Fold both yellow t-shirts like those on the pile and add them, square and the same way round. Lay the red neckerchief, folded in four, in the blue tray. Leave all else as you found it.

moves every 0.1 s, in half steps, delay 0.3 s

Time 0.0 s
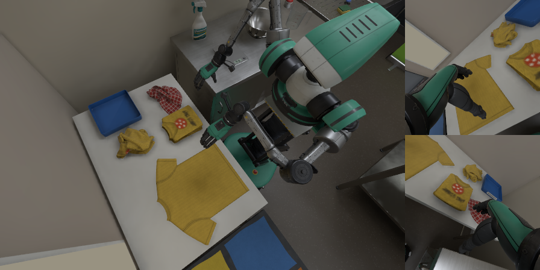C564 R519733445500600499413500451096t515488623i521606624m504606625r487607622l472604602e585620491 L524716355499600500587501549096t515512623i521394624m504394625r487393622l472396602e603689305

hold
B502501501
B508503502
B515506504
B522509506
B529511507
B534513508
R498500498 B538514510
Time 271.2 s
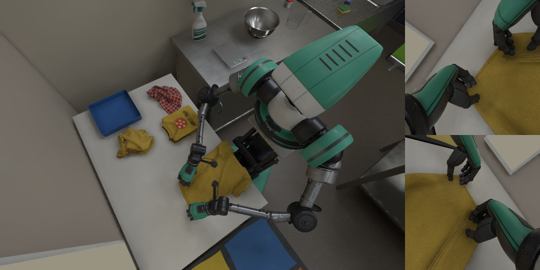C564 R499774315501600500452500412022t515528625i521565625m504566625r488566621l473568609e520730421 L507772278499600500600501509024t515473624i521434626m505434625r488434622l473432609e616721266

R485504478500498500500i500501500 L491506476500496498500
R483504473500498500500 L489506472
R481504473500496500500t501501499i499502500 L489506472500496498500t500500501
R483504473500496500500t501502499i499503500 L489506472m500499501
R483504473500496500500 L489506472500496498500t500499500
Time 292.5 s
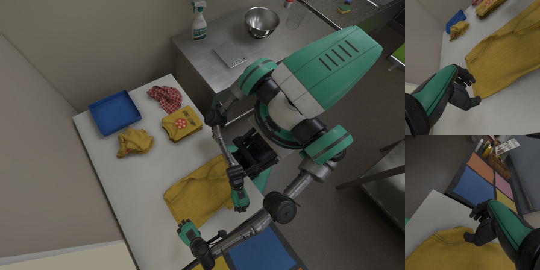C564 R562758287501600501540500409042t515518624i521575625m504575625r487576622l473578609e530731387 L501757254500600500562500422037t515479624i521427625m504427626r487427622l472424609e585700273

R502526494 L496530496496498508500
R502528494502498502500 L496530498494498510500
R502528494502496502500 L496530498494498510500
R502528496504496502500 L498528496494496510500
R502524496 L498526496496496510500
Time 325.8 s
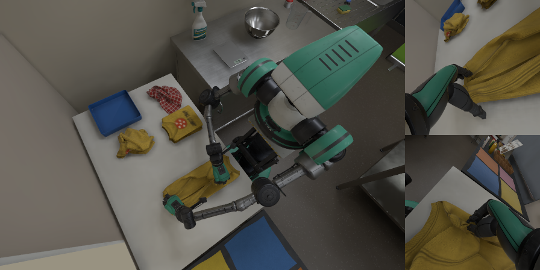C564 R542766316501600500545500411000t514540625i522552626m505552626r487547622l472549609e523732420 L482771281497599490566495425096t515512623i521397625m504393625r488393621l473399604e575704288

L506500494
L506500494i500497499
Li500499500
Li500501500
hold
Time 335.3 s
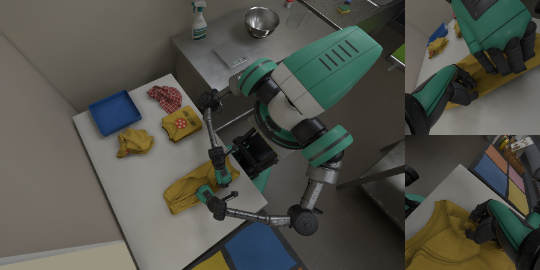C564 R544768316497600508551509415027t515526624i521568625m504568625r488569621l472571609e522732414 L519770296500600500556500417008t515465624i521441625m504442626r488441622l472439609e612714263

Rt499499500
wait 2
L500502500
L500504500
L502506500
L502506500
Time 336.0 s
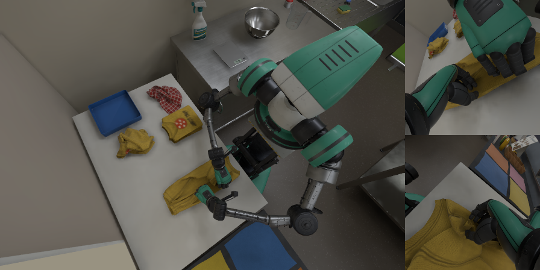C564 R544770316496600508551509415028t515525624i521568625m504568625r488569621l472571609e522732415 L519771296500600500556500417008t515465624i521441625m504442626r488441622l472439609e612714263

L500506500
L500506500
hold
hold
Lm499499500
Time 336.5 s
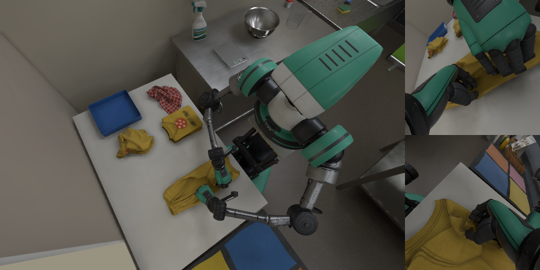C564 R544770316496600508551509415028t515525624i521568625m504568625r488569621l472571609e522732415 L519772296500600501556500417008t515465624i521442625m504442625r488441622l472439609e612715263

Lt499501501
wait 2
L500504500
Rt500503500i500498500m500497500r500498500l500497500 Lm500498500
Rt500505500i500496500m500495500r500496500l500495500
Ri500496500m500495500r500496500l500495500 L500506500
Rt500504500i500496500m500495500r500496500l500495500 Lm501499501
Rt500504500i500496500m500495500r500496500l500495500 L502504500t500501500
Rt500504500i500496500m500495500r500496500l500495500 Li499498501
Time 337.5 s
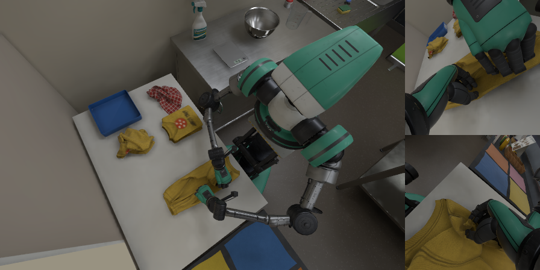C564 R544770316496600508551509415024t515527624i521566625m504566625r488567621l472568609e522732415 L519772296500600501556500417008t515465625i521442625m504441624r488441622l472439609e612715263

Rt500504500i500495500m500494500r500496500l500495500 Lt500501499m500499501
Rt500504500i500495500m500494500r500496500l500495500 L500506500
Rt500505500i500495500m500494500r500496500l500495500
Rt500505500i500495500m500494500r500496500l500495500 Li501498500
Rt500505500i500495500m500494500r500496500l501495500
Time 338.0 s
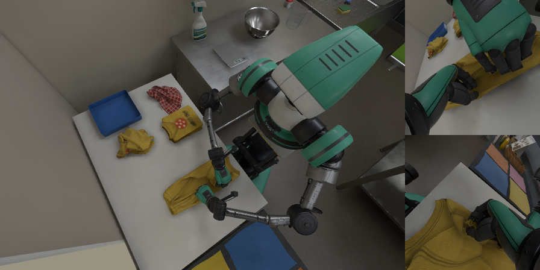C564 R544770316496600508551509415009t515533624i521559625m504556626r488560621l472559609e522732415 L519772296500600501556500417008t515465624i520442625m504441625r488441622l472439609e612715263

Rt500506500i500494500m500494499r500495500l501494500 Li501500500r500502500l500501500
Rt500507500i500493499r500495500 L502504500t501496499i500503500m500501500r500506500l500506500
Rt500505499i500495499r500495500l500497500 Lt501491497i500505498m500502499
Rt502518493i499490496m501493496r500495500 Lt501488496i499507498m500503499
Rt503531487i498484494m502490495 Lt501492498i499504499r500502500
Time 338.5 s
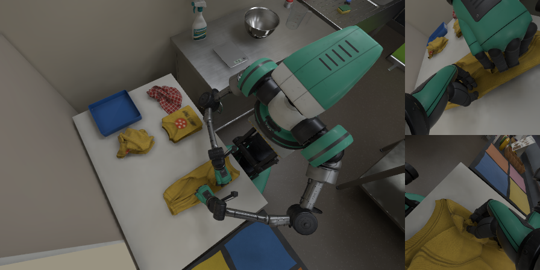C564 R544770316496600508551509415000t515536626i521554626m503550627r488553622l473551609e522732415 L519772296500600501556501417008t515465624i521443625m504442625r488442622l472440609e612715263

Rt504539481i498480491m502488493 L500504500t500497500
Lt501499500r500501500l500501500
L500506498t500501501i500501500m500500501r500502500l500502500
Lt500502501m500499501
Lt500503501i501500500
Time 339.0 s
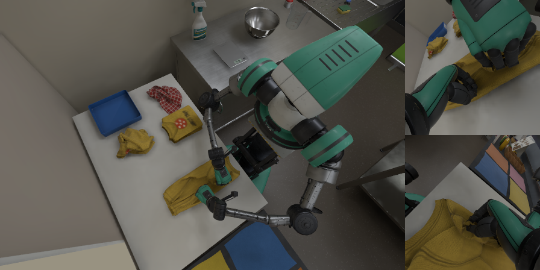C564 R544770316496600508551509415000t516539625i520552626m505550626r488547622l473549609e522732415 L519772296500600501556500417000t515457622i520447624m504445624r488447622l472445609e612715264

Rm499488494
Lt500503501i500499501
Lt500504501
Li500498501
Lt500503501r500501500
hold
Lt500503501
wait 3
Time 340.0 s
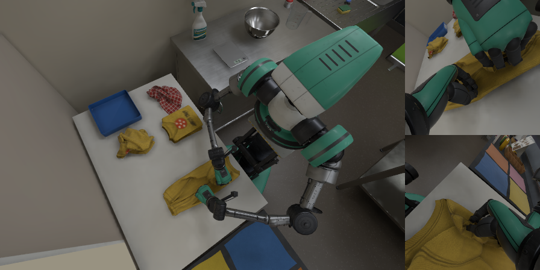C564 R544770316496600508551508415000t516538626i520552626m507550627r488547622l473549609e522732415 L519772296500600501556501417000t515461623i521447625m504445624r488450622l472447609e612715264

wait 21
R498494502498500498500
R496488504494500494500
R494482508490500492500
R492480512486500490500
R491484516484500491500
R489490516484500491500
R487494518486500488500
R485496523486500488500
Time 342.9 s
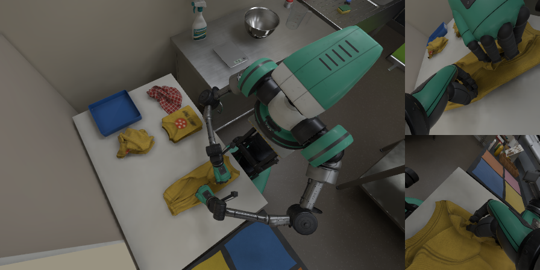C564 R543766318501600501551500414000t516538626i520552626m507550627r488547622l473549609e522732419 L519772296500600501556501417000t515461623i521447625m504445624r488450622l472447609e612715264

R483496525484500491500
R483498525484500491500 L502506500
R485500523486500490500
R487504520486500490500
R487508520486500490500
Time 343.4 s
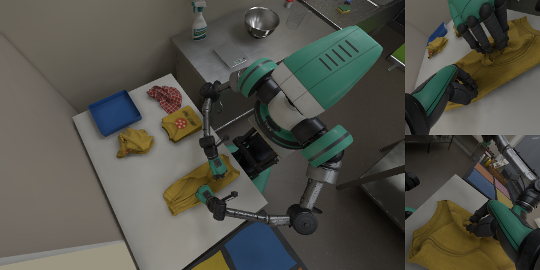C564 R539764323511598484550481416000t516538626i520552626m507550627r488547622l473549609e524731434 L519772296500600501556501417000t515461623i521447625m504445624r488450622l472447609e612715264

R487512520486500490500
R489514518486500492500
R490514514488500494500
R492514510492500496500
R494510506494500496500
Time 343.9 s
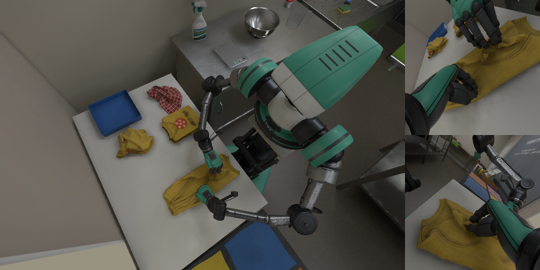C564 R535766328519594471548465419000t516538626i520552626m507550627r488547622l473549609e528731443 L519772296500600501556501417000t515461623i521447625m504445624r488450622l472447609e612715264

R496504502
hold
R500500500
hold
hold
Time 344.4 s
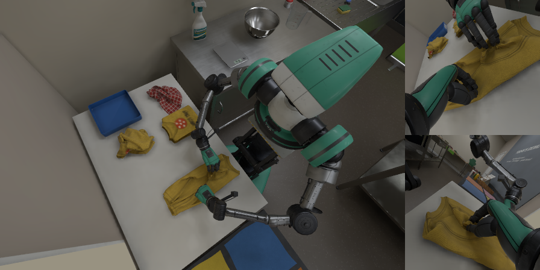C564 R534768330522591465546459421000t516538626i520552626m507550627r488547622l473549609e530731445 L519772296500600501556501417000t515461623i521447625m504445624r488450622l472447609e612715264

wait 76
R500500498t502532485i500484493m498491495r500502500l499502500
R502500496t500513494i501499499m498502498r500507500l497510501
Rt498492498i499512499m498518501r499518501l499517501
R502500496t498485500i497516500m499518500r500519500l501519500
R502500496t499481501i498515499m499516499l502512499
R502500496t500490501i499508500m500506499l501506499
R502500496t500497500i500502500r500502500
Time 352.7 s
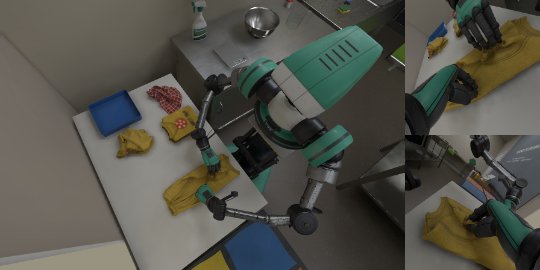C564 R534768330522591466546459421007t515537623i522559626m505560626r487560622l471562610e530731445 L519772296500600501556500417000t515461623i521447625m504445624r488450622l472447609e612715264

Rt500501500m500499500
R502500498
R502500496
hold
hold
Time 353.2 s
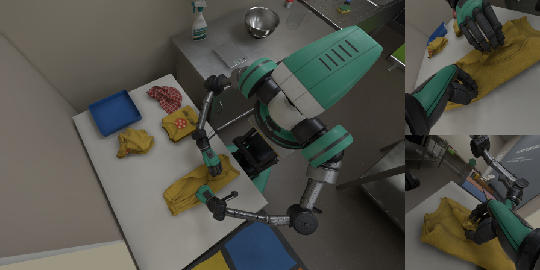C564 R535768329522591466546459421030t515524625i521569626m504569625r487569622l472571609e530732444 L519772296500600501556500417000t515461623i521447625m504445624r488450622l472447609e612715264

hold
R498492502504504502500t500506500i500494500m500495500r500495500l500495500 L502492498498498500500t500503501i500497501m500498501r500499500
R498484504508508504500 L504478498498494500500t500505501i500495501m500496501r500495500l500495500
R496474506512512506500t500506500i500493500m500495500r500495500l500495500 L506462498500492500500t500506501i500493501m500494501r500490500l500493500
R494470508516516507500t500501500i500498500m500499500r500495500l500494500 L510454500500490500500i500494500r500490500l500490500
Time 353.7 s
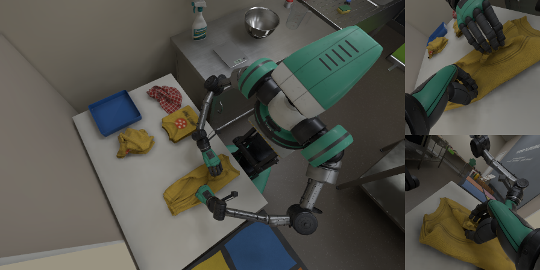C564 R535768328522592466545460420027t515526625i521568626m504568625r487568622l472570609e530732444 L519772296500600500556500417001t515462623i521447625m504445624r488450622l472447609e612715263

R492476510518518507500t501512496i499492498m500497499r500493500l500493500 L514458504498484500500
R490486510516522507500t500502500i500498500m500498500r500498500l500498500 L516470507498480500500t500501500
R486492510514526506500t500506499i500496499m500498500r500496500l500497500 L522478513500474500500
R482496513512528504500t501512496i500493498m500497499l500497500 L529482519500470500500
R480496511512528502500t500497501i500502500m500499500r500502500l500502500 L537484523500468500500
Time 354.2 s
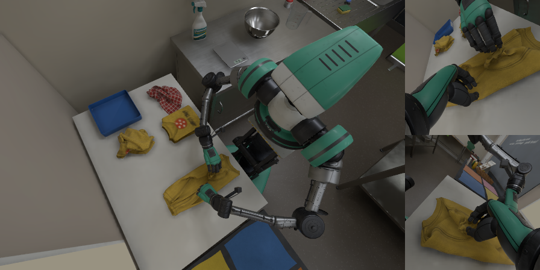C564 R533763331513596476537473411009t515536623i521559625m504562625r487559622l472561609e527728446 L521763296500600499565499424013t515467624i521439625m504439625r488439622l472437609e616712260

R480496511512530502500 L543486527500468500500
R478498509512530502500 L547490530500468500500
R478498507512530502500 L549492532500470500500
R480498505512530502500 L547494532500470500500e536490495
R484500503512528504500 L543496531500468498500
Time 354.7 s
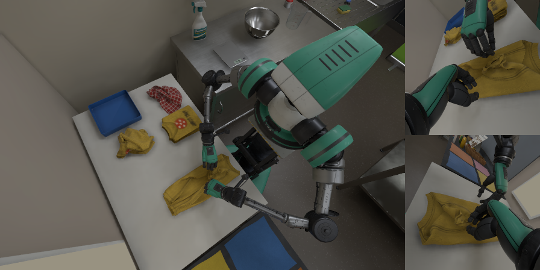C564 R528762334505599485512485402010t515535624i521560625m504560625r487560622l472563609e527726448 L530758302500600499583499444014t515468624i521439625m504439625r488438622l472436609e627710257

R490504498510524502500 L537498529502470498500
R492508496508522502500 L535504529502474500500
R492518498508520500500 L529514531500478500500
R494528498506518500500 L525522535498480500500
R496534498504516500500 L521524535500482500500
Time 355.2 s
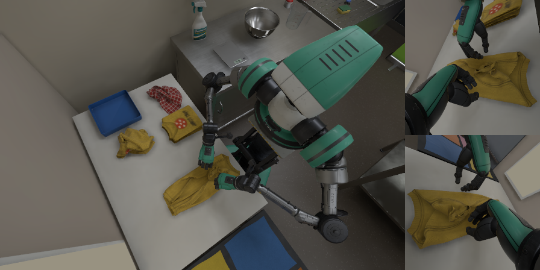C564 R523763335502600495486496401012t515533625i521560625m504560625r487561622l472563609e528729445 L542758311500600499596500471014t515468624i521439625m504439625r488438622l472436609e637709257

R498532498504514500500 L517524531500484500500
R498526500504510500500 L513520524500488500500
R500518498502506500500 L509516516500492500500
R500510500 L504508508500494500500
hold
